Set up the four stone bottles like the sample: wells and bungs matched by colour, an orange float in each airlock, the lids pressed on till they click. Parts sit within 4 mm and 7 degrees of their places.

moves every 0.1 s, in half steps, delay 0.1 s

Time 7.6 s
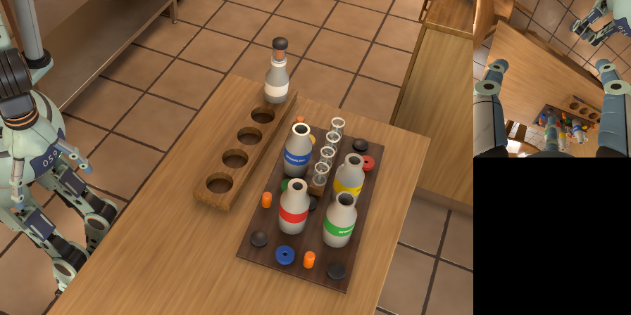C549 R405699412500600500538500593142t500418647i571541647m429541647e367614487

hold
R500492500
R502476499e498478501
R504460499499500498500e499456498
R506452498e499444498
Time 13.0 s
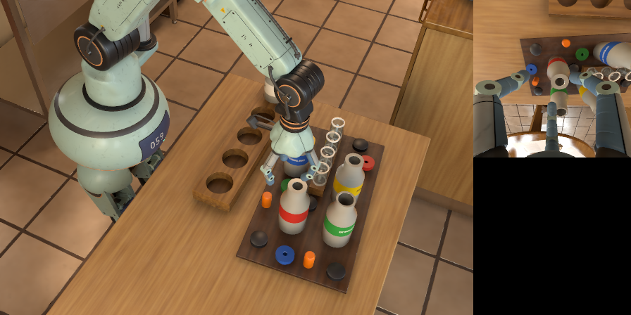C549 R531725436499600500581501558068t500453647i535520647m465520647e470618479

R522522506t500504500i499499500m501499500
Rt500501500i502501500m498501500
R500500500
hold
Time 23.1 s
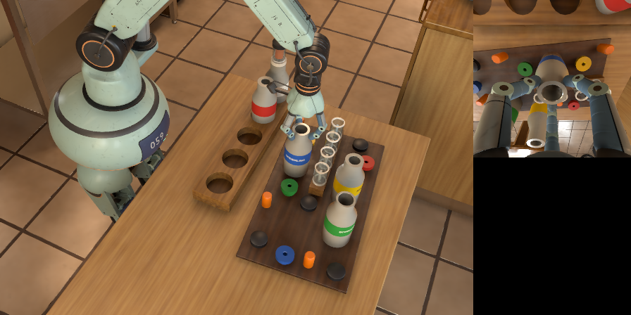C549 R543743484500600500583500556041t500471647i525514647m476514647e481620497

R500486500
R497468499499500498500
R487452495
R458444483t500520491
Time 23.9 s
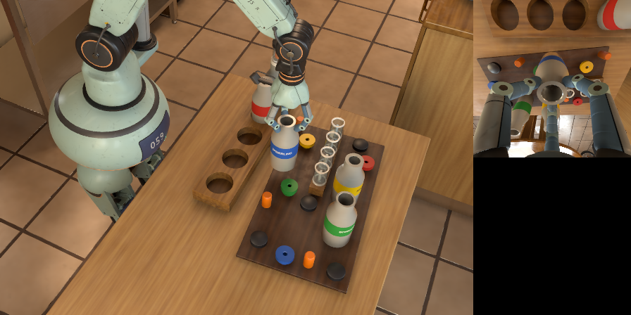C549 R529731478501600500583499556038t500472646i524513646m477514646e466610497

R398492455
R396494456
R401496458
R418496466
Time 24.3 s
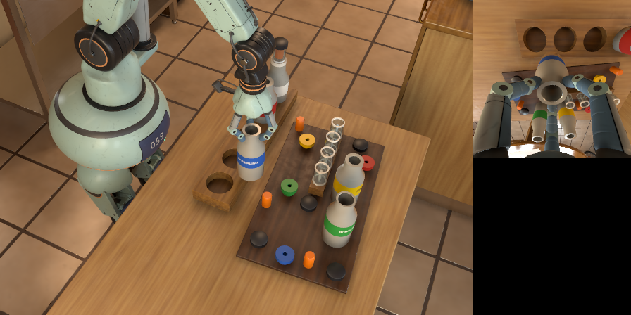C549 R507729468501600500583499556038t500472646i524513646m477514646e452604496

R441498475
R469498485
R491498495
hold
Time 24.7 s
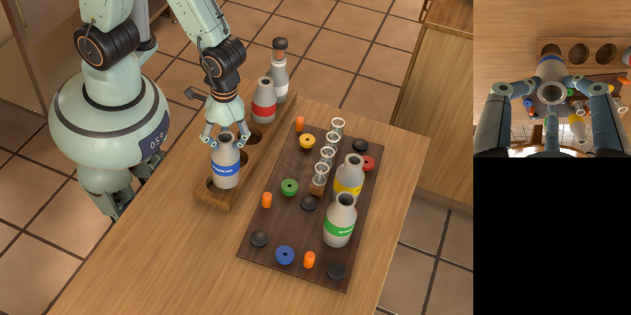C549 R494729463501600500583499556038t500472646i524513646m477514646e445602497

hold
R488506507
R478514514501500502500i473486485m524485486
R481518511
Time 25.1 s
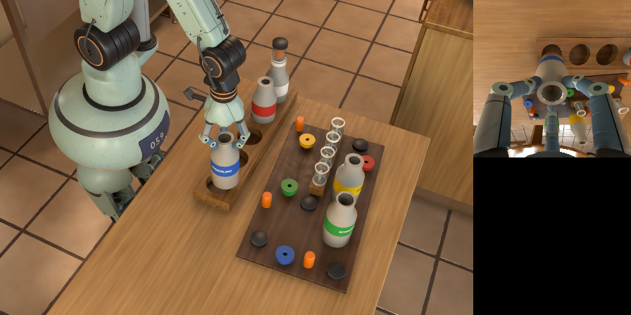C549 R493730463500600500583499556038t500472646i524513646m477514646e445602497

R490520507
R496522502
R500526500
R500532500
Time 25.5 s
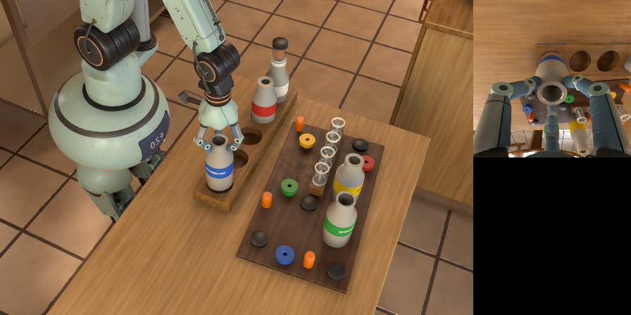C549 R490735465500600501583500556038t500472646i524514646m476513646e447603496

R500534500
R500528500
R500520500
R498510501
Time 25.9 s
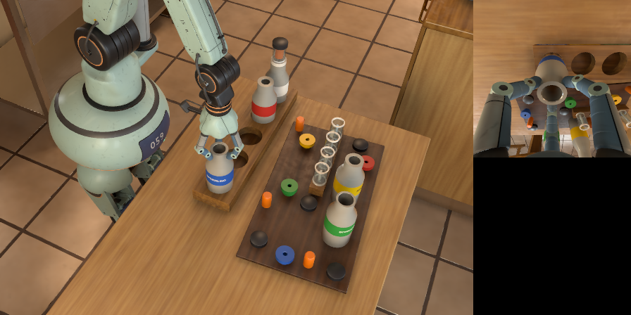C549 R490742465500600501583500556038t500472646i524514646m476513646e453605492

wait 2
Rt500515494i480488490m520488490
Rt500505498i493496497m507496497
R500498500t500499500i501500500m499500500
R500494500t500497500i503501500m498501500
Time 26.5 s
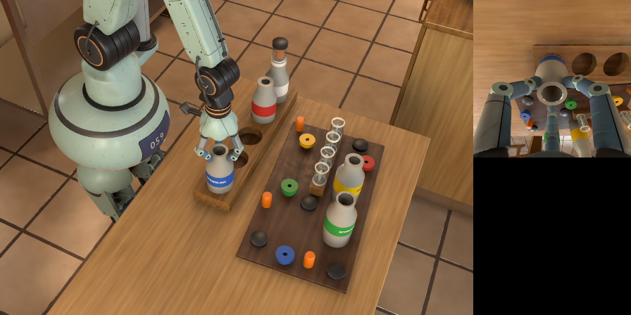C549 R490743465500600501583500556039t500472646i524514646m476514646e453606491

R500478500t500495500i504502500m496502500
R506458498t500490500i509505500m492505500
R529448485t500493500i507504500
R558450473m495503500
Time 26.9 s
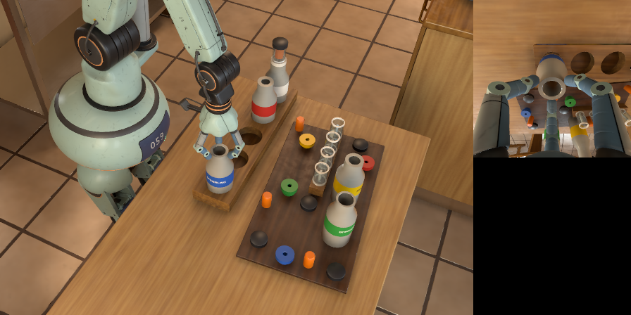C549 R490738465500600501583500556049t500466646i528516647m472516646e450604493

R581462461500500500500m499501500
R594476455t500500501
R597484452
R597488452
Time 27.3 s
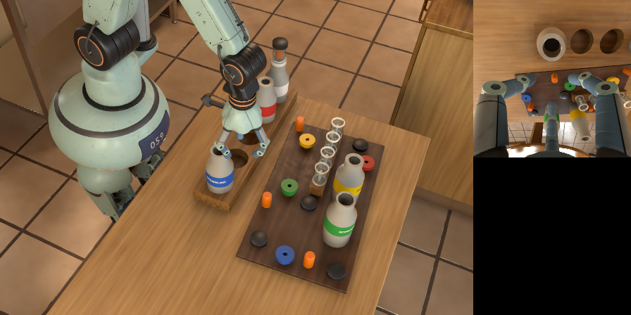C549 R506730457500600501583500556060t500462646i533519647m467519646e454606491

R595492452
R598494453
R598496453
R597498452
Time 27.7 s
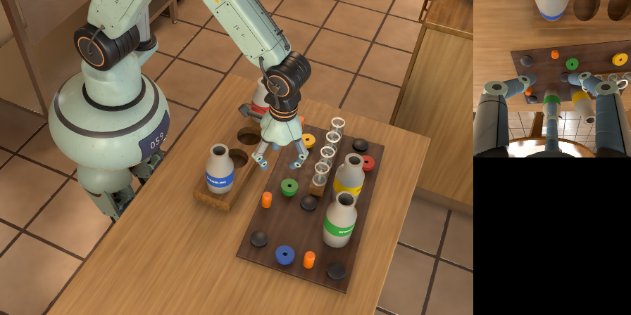C549 R527728446499600501583500556060t500462647i533519647m467519646e468615484

R599500451
R598500453
R598504453
R593508453
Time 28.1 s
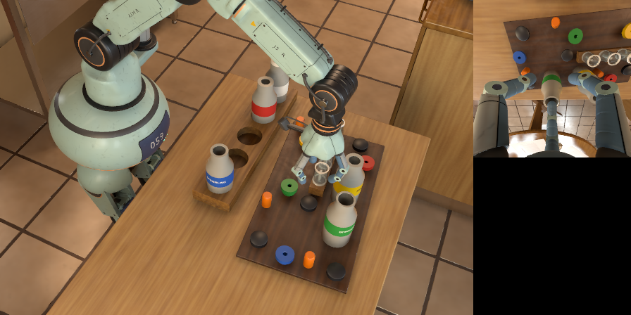C549 R548727436499600501583500556059t500462647i533519647m467519646e481628477

R573516462
R550520474
R525512487
R509504496
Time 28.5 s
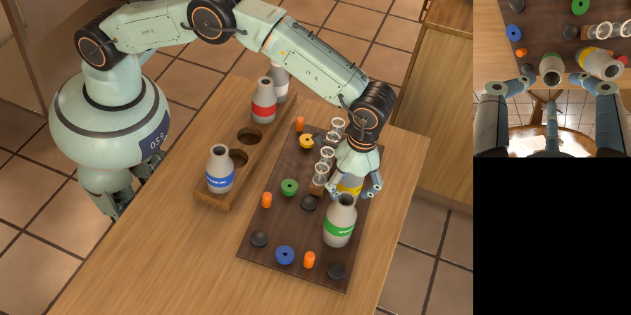C549 R564731428499600501583500556059t500462647i533519647m467519646e492645471

hold
hold
R494520502
R491542504
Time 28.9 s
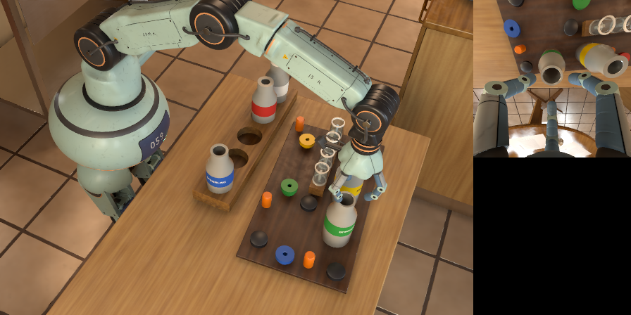C549 R565731427500600500583500556059t500462647i533519647m467519646e493647470

R493556503
R496556502
R500536500
hold
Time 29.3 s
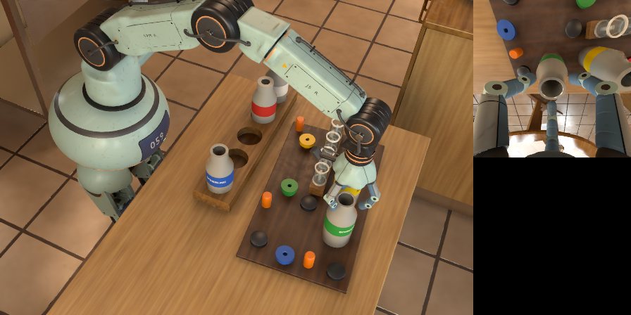C549 R564742428500600500583500556059t500462647i533519647m467519646e494649470

R500502500
hold
hold
hold
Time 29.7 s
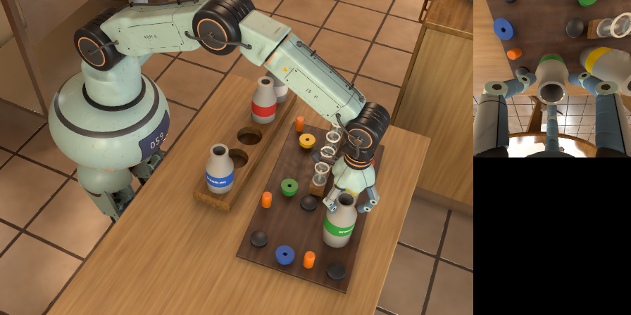C549 R564744428500600500583500556059t500462647i533519647m467519646e494649469

Rt500513500i490494500m510494500
R500498500
Rt500513499i490494500m510494500
Rt500501499i495497500m505498500
R500500500t500509496i490494496m510495496
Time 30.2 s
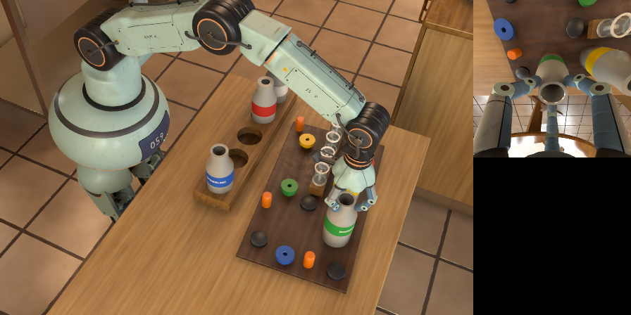C549 R564743428500600500583500556042t500472648i526515647m474515647e494649469

Rt500518492i480489490m520489490
R500496500t500525489i473485484m527484484
R498488501i473485485m526485485
R495474504
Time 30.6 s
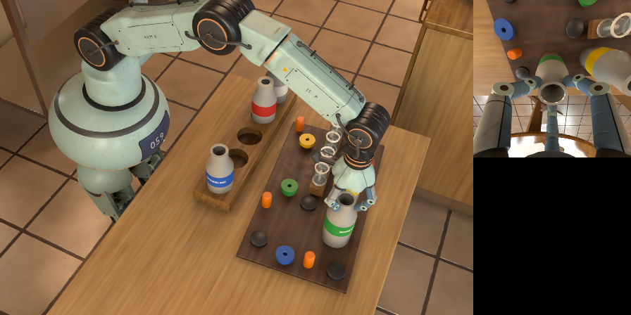C549 R564743428500600500583500556040t500473646i525514647m476514646e494649469

R487464510t500522490
R464462528m526484485
R442468547
R430474561
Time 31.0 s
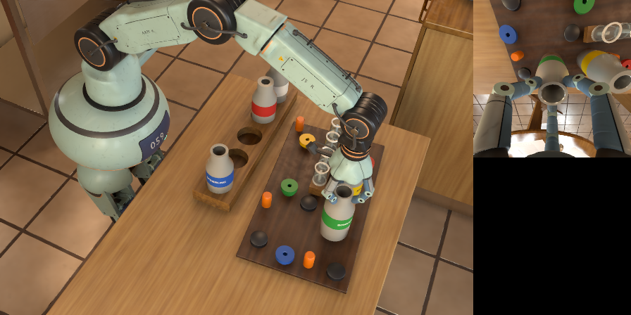C549 R560738431500600500583500556039t500474646i525514646m476514646e491642472

R425480567500498500500
R429484572
R436486580
R449486588
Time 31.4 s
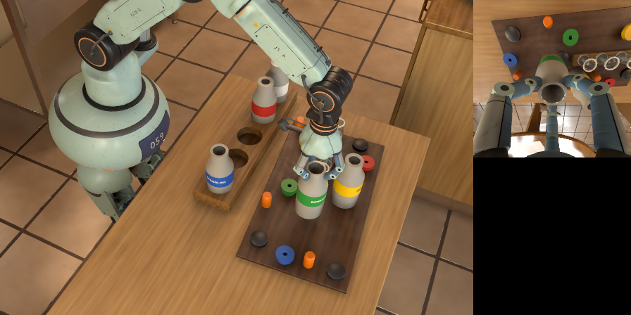C549 R545733445501600500582500557039t500474646i525514646m476514646e480624481

R456484591
R463484596
R466486598
R465490596
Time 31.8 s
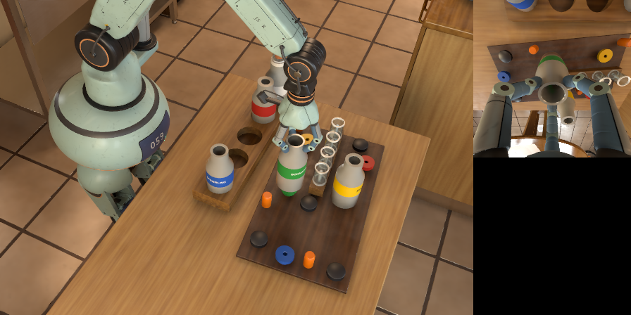C549 R535731465501600500582500557039t500474646i525514646m476514646e471614491

R459492592
R455492592
R452494590
R450496591
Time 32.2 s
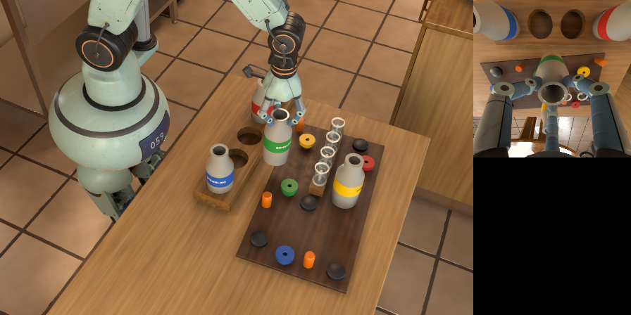C549 R526729485501600499582500557039t500474646i525514646m476514646e463608500

R451496584i473486485m525483485
R461496565
R470498548
R484498524
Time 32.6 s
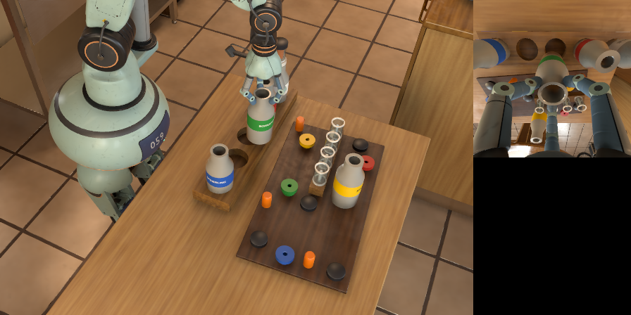C549 R516729503501600499582500557039t500473646i524514646m475514646e455604507

hold
R500498500
hold
R498500501
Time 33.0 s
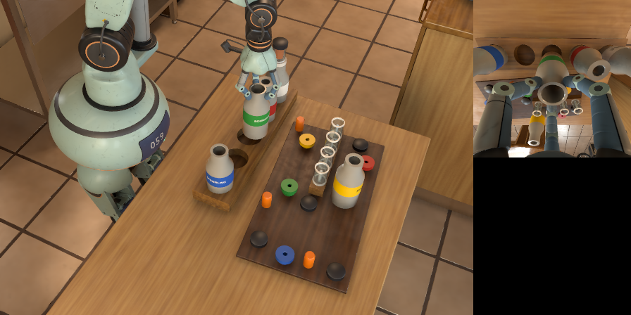C549 R514729506500600500582500557039t500473646i524514646m475514646e453603507

R487506506
R480514509
R483518507
R490520502
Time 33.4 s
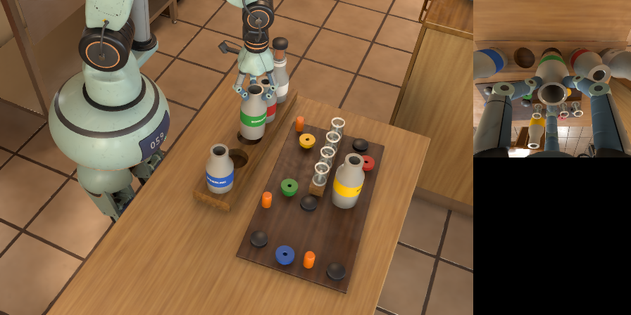C549 R512731507500600500582500557039t500473646i524514646m475514646e453603508

R496524502
R498528501t500522491m527485485
R500532500
R500532500
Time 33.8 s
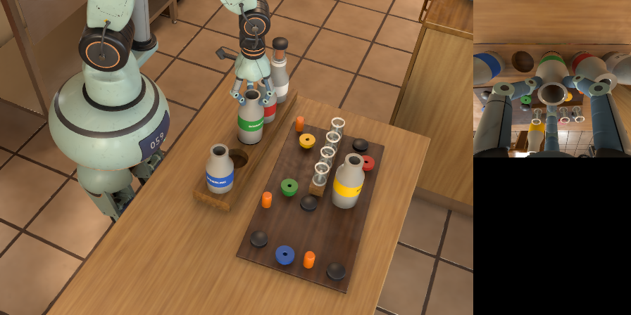C549 R511737508500600500582500557039t500473646i524514646m475514646e457605508

R500528500
R500520500
R500510500
hold
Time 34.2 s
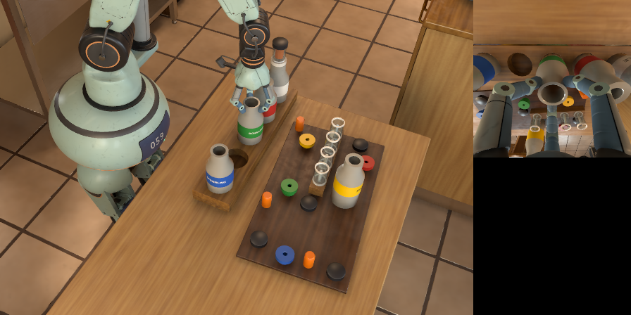C549 R511743508500600500582500557039t500473647i524514646m476514646e463607508

hold
Rt500511496i486492494m514491494
R500500500t500501500i499500500m501500500
R500498500t500498500i502501500m498501500
R500494500t500496500i503502500m497502500
R500478500t500490500i508505500m492504500
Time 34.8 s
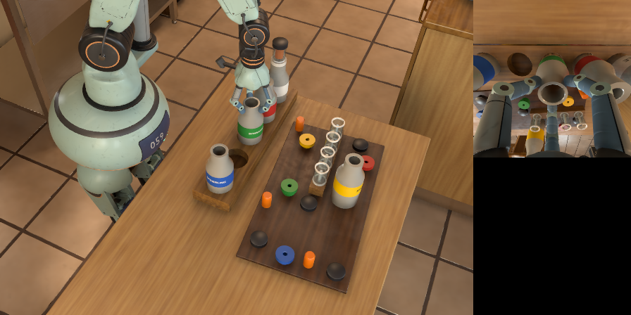C549 R511743508500600500582500557044t500471647i527515647m474515647e463607508

R505460496t500489500i508505500m492504500
R523452482t500493500i505503500m495503500
R545452463
R565462448t500501500
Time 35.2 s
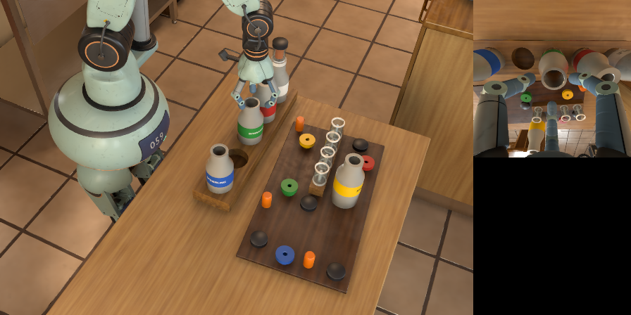C549 R514734505500600500582500557061t500461647i534519647m467519647e458605507

R577474441
R580484437
R583488434
R581492435
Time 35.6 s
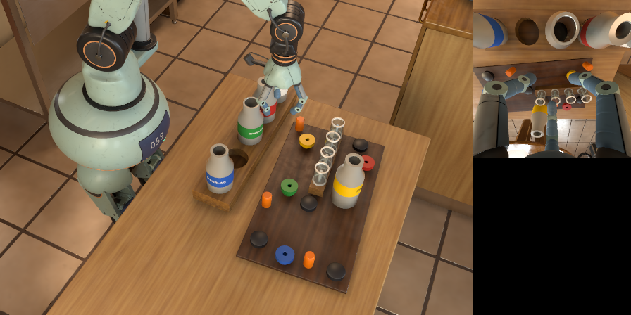C549 R530729492500600501582500557060t500462647i534519647m467519647e464608503

R583494434
R583496434
R581498436
R581498436
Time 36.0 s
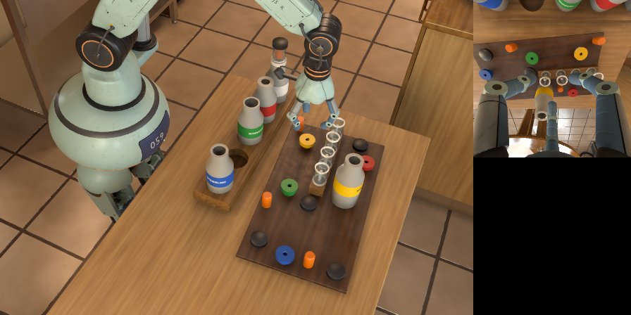C549 R548728478500600501582500557060t500462647i533519647m467519647e476616497

R583500434
R581506435499502498500
R578510438
R562516451
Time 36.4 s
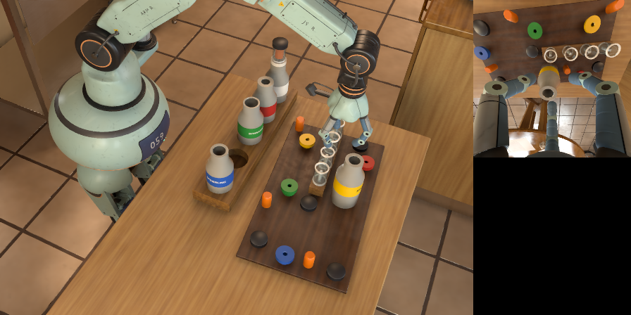C549 R566728464499600501583500556060t500462647i533519647m467519647e488629489

R541520469
R520512487
hold
hold
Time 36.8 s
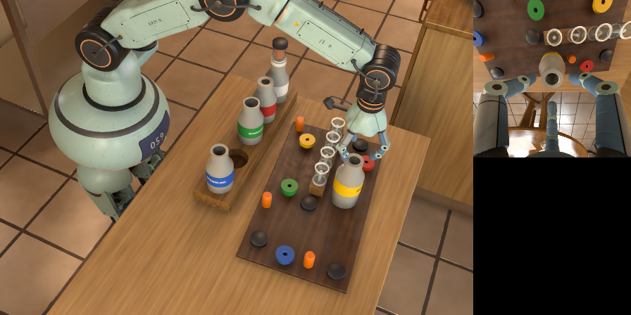C549 R573731458500600500583500556060t500462647i533519647m467519647e496640485

R500500500
R500504500
R502520499
R502540499
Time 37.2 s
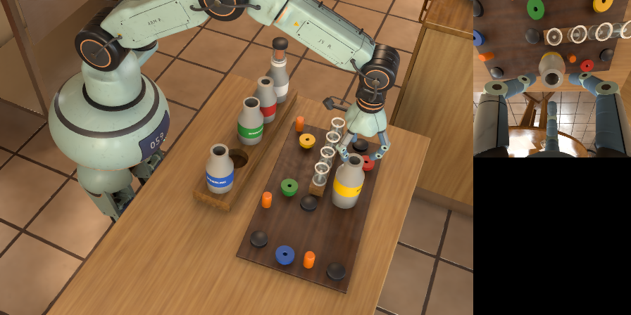C549 R573732458500600500583500556060t500462647i533519647m467519647e496640485

R500556500
R500556500
R500536500
R500512500
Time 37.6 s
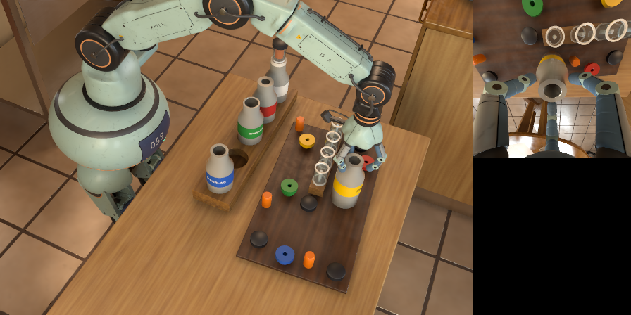C549 R573743458500600500583500556060t500462647i533519647m467519647e498644484

hold
hold
Rt500513500i490494500m510494500
hold
Rt500513500i490494500m511494500
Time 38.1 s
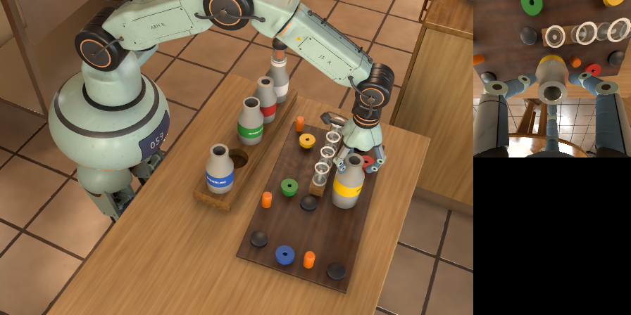C549 R573743458500600500583500556057t500464647i532519647m468518647e498645484

Rt500502500i495497500m505497500
Rt500506498i495497498m505497498
R501500502t500514494i484491493m515491493
R501496502t500523489i475486486m525486486
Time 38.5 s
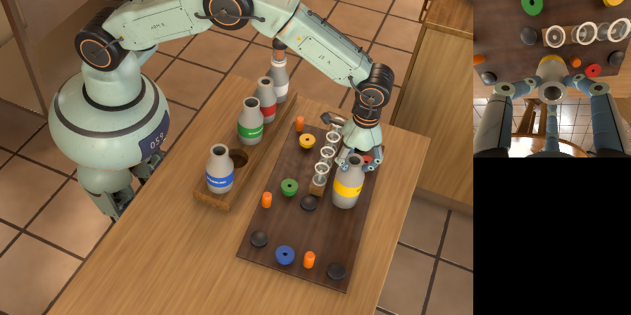C549 R573743458500600500583500556041t500472648i525514647m475514647e498645484

R500488500t500524489i473485485m527485485
R500470500m526484485
R500450500t500522490i474484485
R498422501
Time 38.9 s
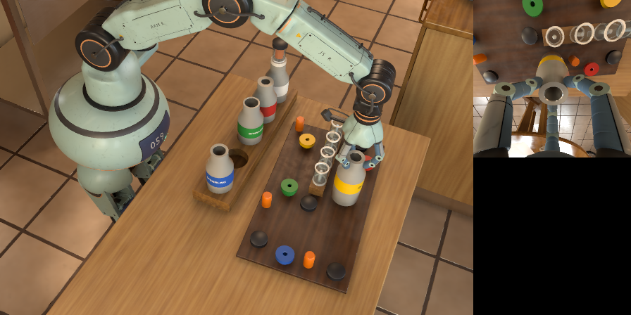C549 R573740458500600500583500556038t500475646i524515646m476514646e498644484

R494400502
R483392507
R470400511
R445422519
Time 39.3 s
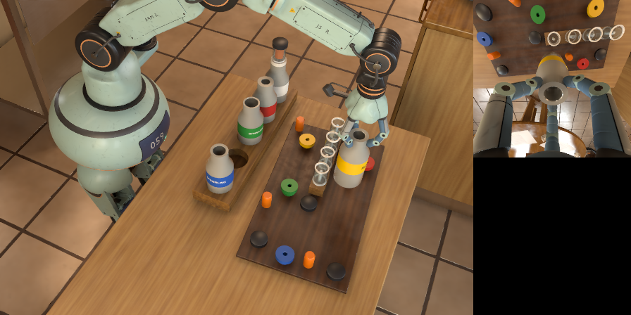C549 R571719459501600500583499556038t500475646i524514646m476514646e493635486

R423450529
R410486534
R408516535
R408536535
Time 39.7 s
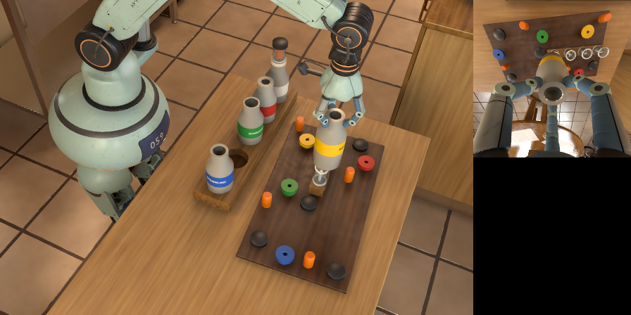C549 R555712465501600500583499556038t500475646i525514646m476514646e479620491

R410542534
R410542534
R408540535
R407536536
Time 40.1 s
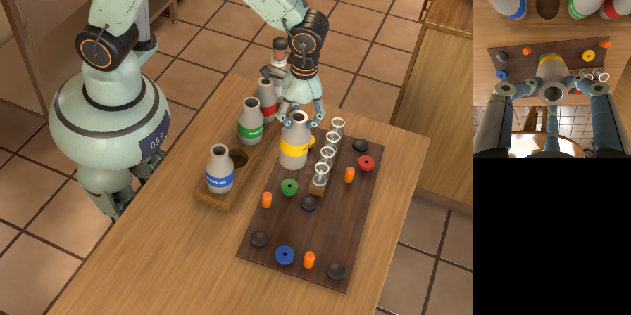C549 R535721472501600500583499556038t500475646i525514646m476514646e467611495

R405530537
R407522536
R406518534
R421510530
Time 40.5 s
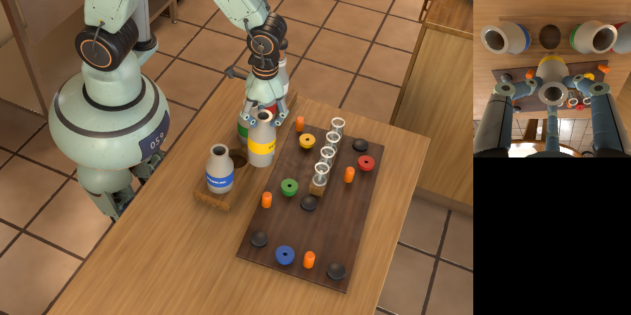C549 R514728480501600500583499556038t500475646i525514646m476514646e456605499

R441504521
R472498510
R491498504499500503500
hold
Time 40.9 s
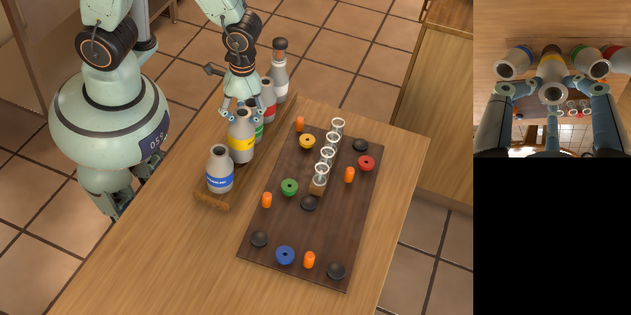C549 R504729484501600500583500556038t500474646i525514646m476514646e448602502

hold
R486504504502500499500
R475514508
R479518507502500499500
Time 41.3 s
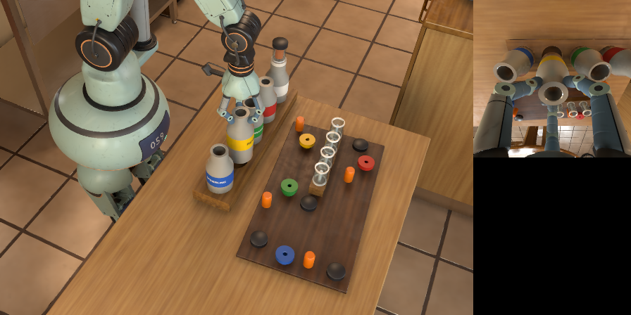C549 R502730485500600500583500556038t500474646i525514646m476514646e447602502

R491520504
R496524502
R500526500
R500530500
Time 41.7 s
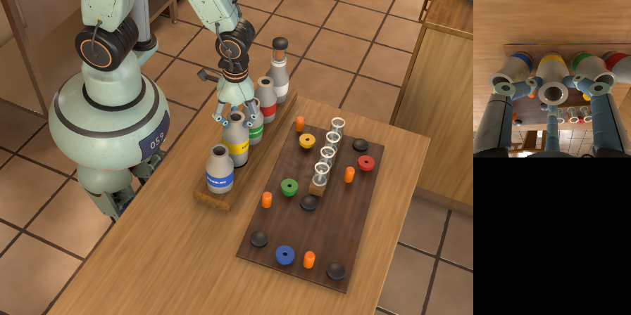C549 R500736486500600501583499556038t500474646i525514646m476514646e449603502

R500534500
R500530500
R500520500m525483485
R498510501499500498500
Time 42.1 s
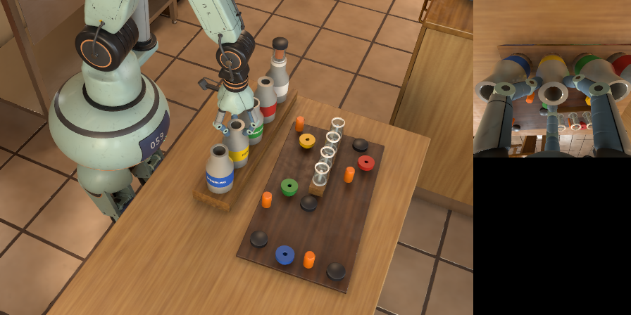C549 R500743486500600501583499556038t500474646i525514646m476514646e456605499

hold
R500502500
hold
R500504500t500517493i480488490m519487490
R500502500t500506498i493496497m507495497
R500498500t500499500i501500500m499500500
Rt500497500i503501500m498501500
R500494500t500495500i504502500m496502500
